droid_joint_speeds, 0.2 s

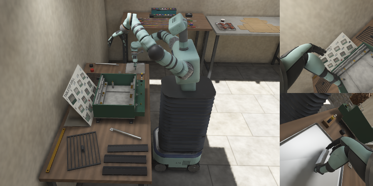R joints 37 83 -52 80 152 -79 -80, 414 -433 19, 0 0 -100, 0 100 0, 40, tips 13 3 105, 12 75 105, 5 37 62. L joints 135 61 -81 87 131 -109 91, 516 127 509, 0 0 -100, -100 0 0, 81, tips 13 10 103, 18 -89 104, 3 -90 105. Torso joints 222. Base. Camera 350 1564 1176, 1 -81 -59, -100 -2 1

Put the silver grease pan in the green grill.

[0.00, 0.00, 0.00, -0.01, 0.01, -0.01, -0.01, 0.58, 0.000, 0.026, 0.000, 0.000, -0.026, 0.000, 0.000, 0.000, 0.000, 0.00, 0.00, 0.00, 0.00, 0.00, 0.00, 0.00, 0.00, 0.000, 0.000, 0.000, 0.000, 0.000, 0.000, 0.000, 0.000, 0.000, 0.000, 0.000, 0.000, 0.00]
